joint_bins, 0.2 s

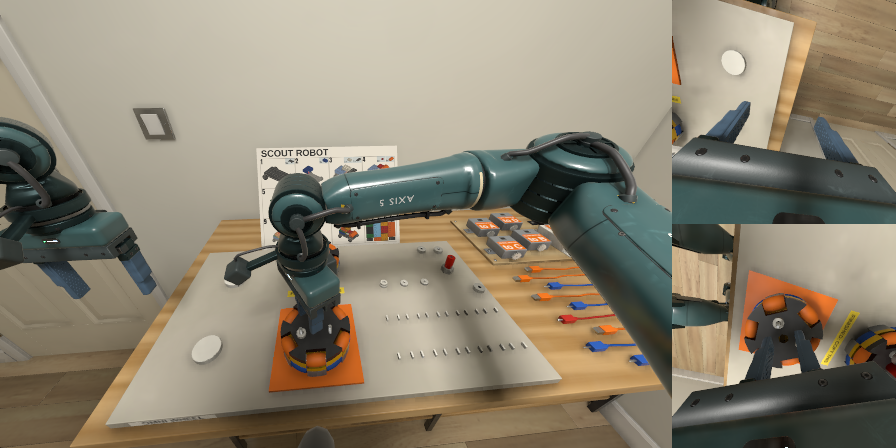R joints 106 13 -96 106 -76 84 -29, 356 21 97, 0 0 -100, 86 51 0, 30. L joints 109 71 -90 114 -77 104 -134, 385 323 158, 0 0 -100, -1 100 0, 90. Torso joints 297. Base. Head -4 32. Camera 118 -6 426, 84 -6 -53, -7 -100 0

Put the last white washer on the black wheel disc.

126 150 126 126 126 132 104 70 128 128 128 128 128 128 128 209 128 128 128 128 128 128
